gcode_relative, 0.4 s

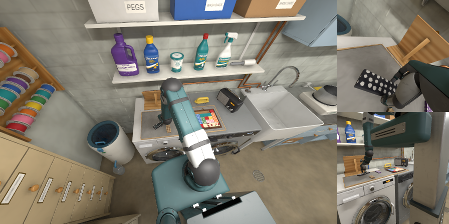R 561 61 70, 1 2 -100, 100 6 1, 25, tips 16 19 125, 15 73 125, 6 44 66. Base. Camera 11 152 958, 58 -17 -79, -28 -96 0

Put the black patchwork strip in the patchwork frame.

G91 G1 X9.5 Y-81.3 Z12.9 A-1.4 B0.1 C-7.3 S10.0
